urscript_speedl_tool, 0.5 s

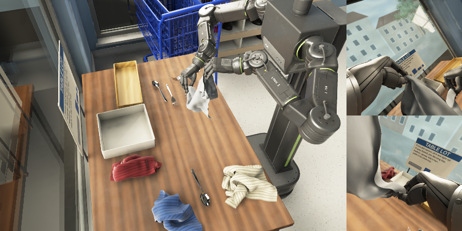R 41 905 996, -8 91 -41, -88 -25 -40, 0, tips 14 35 104, 17 47 107, 4 42 106, -12 46 104, -26 47 94. L 112 715 879, -54 81 23, 82 57 -7, 0, tips 11 -40 104, 19 -45 106, 1 -42 106, -11 -39 103, -23 -40 92. Base. Camera 1906, -2 74 68, 100 3 0

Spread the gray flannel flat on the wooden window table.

speedl(in_tool([0.000, 0.000, 0.000, 0.00, 0.00, 0.00]), a=5) # right
rq_move(64) # right
set_thumb([-0.001, -0.060, 0.004]) # right
set_index([0.000, 0.043, -0.004]) # right
set_middle([0.000, 0.040, -0.002]) # right
set_ring([0.005, 0.034, -0.006]) # right
set_little([0.008, 0.035, -0.007]) # right
speedl(in_tool([0.000, 0.000, 0.000, 0.00, 0.00, 0.00]), a=5) # left
rq_move(255) # left
set_thumb([0.000, 0.000, 0.000]) # left
set_index([0.000, 0.000, 0.000]) # left
set_middle([0.000, 0.000, 0.000]) # left
set_ring([0.000, 0.000, 0.000]) # left
set_little([0.000, 0.000, 0.000]) # left
set_base([0.000, 0.000, 0.000])
